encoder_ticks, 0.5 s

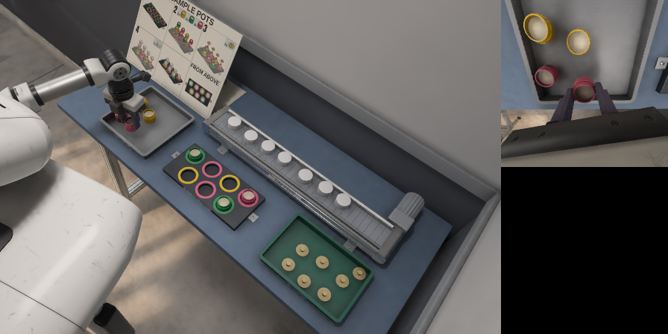R joints -83 94 84 115 83 94 151, 642 187 61, 0 0 -100, -6 -100 0, 38. Torso joints 625. Base. Camera 39 -418 1004, 54 18 -82, 42 -91 8
1108,3123,3002,3355,2997,3113,3766,38,625,0,0,2048

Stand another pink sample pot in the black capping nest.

1180,3160,2956,3479,2931,3113,3563,28,625,0,0,2048
